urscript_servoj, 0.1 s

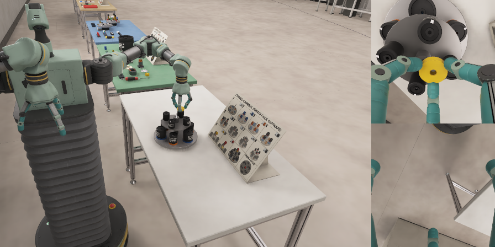R joints 109 15 -76 105 -113 129 139, 384 -9 377, 0 0 -100, 0 100 0, 142, tips 0 -82 147, 71 41 147, -71 41 147. L joints 80 132 -87 119 -118 100 46, 86 604 189, 0 1 -100, 1 100 1, 34, tips 0 25 146, 21 -13 146, -21 -12 146. Torso joints 442. Base. Camera 1269 84 866, -78 36 -52, 40 92 5
servoj([1.9007, 0.2562, -1.3183, 1.8309, -1.9752, 2.2541, 2.4256]) # right
rq_move(0) # right
set_thumb([0.000, -0.082, 0.147]) # right
set_index([0.071, 0.041, 0.147]) # right
set_middle([-0.071, 0.041, 0.147]) # right
servoj([1.3942, 2.3045, -1.5113, 2.0815, -2.0529, 1.7386, 0.8020]) # left
rq_move(195) # left
set_thumb([0.000, 0.025, 0.146]) # left
set_index([0.021, -0.013, 0.146]) # left
set_middle([-0.021, -0.012, 0.146]) # left
set_torso([0.442])
set_base([0.000, 0.000, 0.0000])

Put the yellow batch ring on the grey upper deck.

servoj([1.9089, 0.2535, -1.3176, 1.8229, -1.9712, 2.2585, 2.4197]) # right
servoj([1.4169, 2.3141, -1.5277, 2.1621, -2.0670, 1.7497, 0.8709]) # left
rq_move(221) # left
set_thumb([0.000, 0.010, 0.140]) # left
set_index([0.002, -0.001, 0.136]) # left
set_middle([-0.002, -0.001, 0.136]) # left
set_torso([0.438])
set_base([0.000, 0.000, 0.0001])
